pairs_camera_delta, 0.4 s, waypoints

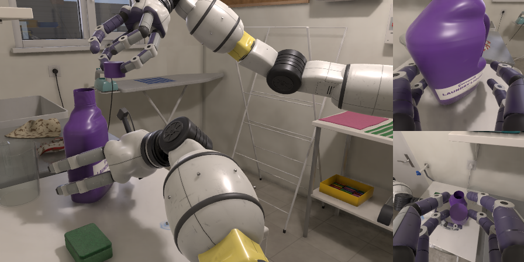R -231 -203 872, -44 74 -50, -85 -17 51, 45, tips 29 -35 234, 29 35 235, -29 38 235, -29 -38 235. L -278 92 875, -76 20 62, 57 -25 78, 182, tips 29 104 235, 29 -104 235, -29 -104 235, -29 104 235. Camera 1284, 0 -95 -31

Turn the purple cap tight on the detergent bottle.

R: position x=+0 y=+0 z=+0 grip=+1 thumb thumb_x=+0 thumb_y=+0 thumb_z=+1 index index_x=+0 index_y=+1 index_z=+0 middle middle_x=+0 middle_y=-36 middle_z=-13 ring ring_x=+0 ring_y=+36 ring_z=-12 | L: position x=-1 y=-1 z=+0 rotation rx=+0.1 ry=+0.0 rz=+0.1 grip=-24 thumb thumb_x=+0 thumb_y=-12 thumb_z=+0 index index_x=+0 index_y=+12 index_z=+0 middle middle_x=+0 middle_y=+12 middle_z=+0 ring ring_x=+0 ring_y=-12 ring_z=+0
